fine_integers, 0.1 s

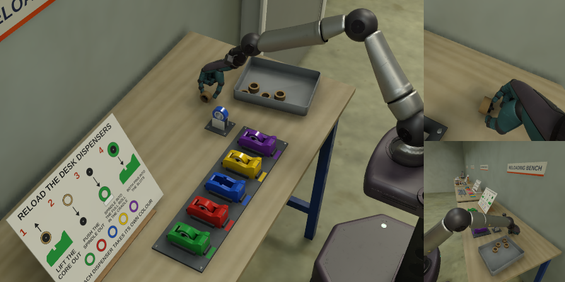R 739 77 23, 0 34 -94, 100 0 0, 20, tips 15 23 124, 15 71 126, 7 44 74, -10 40 66, -22 39 59. Base. Camera -68 1479 1440, 34 -61 -72, -87 -49 0
73852,7723,2338,-20288,-20332,-3556,1957,1495,2253,12431,1484,7060,12560,653,4362,7406,-993,4049,6591,-2153,3941,5914,0,0,0

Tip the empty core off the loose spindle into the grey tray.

73857,7712,2351,-20337,-20290,-3556,1539,1545,2603,12381,1534,6560,12510,648,4386,7359,-993,4051,6499,-2093,3941,5815,-3,18,0
